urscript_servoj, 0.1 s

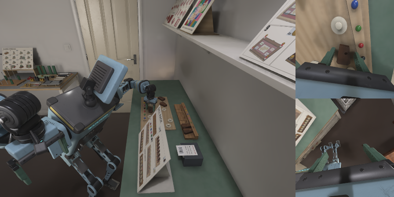R joints 33 135 31 91 139 -109 23, 376 -381 385, 0 0 -100, 0 -100 0, 110. L joints 141 108 -98 131 -89 100 -66, 298 484 41, -1 1 -100, -100 -1 1, 58. Torso joints 309. Base. Camera 794 -489 793, -41 76 -51, 88 47 0
servoj([0.5702, 2.3614, 0.5328, 1.5927, 2.4341, -1.9076, 0.4092]) # right
rq_move(0) # right
servoj([2.4544, 1.8808, -1.7167, 2.2901, -1.5500, 1.7499, -1.1457]) # left
rq_move(120) # left
set_torso([0.309])
set_base([0.000, 0.000, 0.0000])

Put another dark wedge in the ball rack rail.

servoj([2.4292, 1.8859, -1.7423, 2.2937, -1.5792, 1.7087, -1.1403]) # left
set_base([0.000, 0.000, 0.0002])
